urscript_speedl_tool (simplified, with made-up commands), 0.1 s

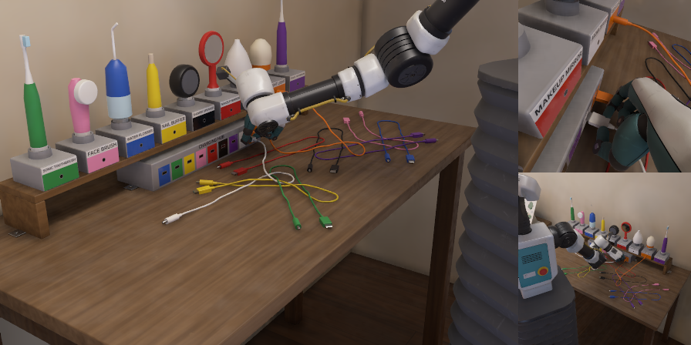R -24 508 1452, -32 91 26, 60 -2 80, 5, tips 17 32 107, 18 60 109, 7 45 63, -10 43 55, -22 42 50. Base. Camera 533, 0 38 93, 100 1 0

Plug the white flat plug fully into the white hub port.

speedl(in_tool([-0.008, 0.000, -0.001, 0.00, 0.00, 0.00]), a=5)
rq_move(249)
set_thumb([-0.010, -0.065, 0.030])
set_index([-0.018, 0.070, 0.035])
set_middle([0.000, 0.000, 0.000])
set_ring([0.000, 0.000, 0.000])
set_little([0.000, 0.000, 0.000])
set_base([0.000, 0.000, 0.00])
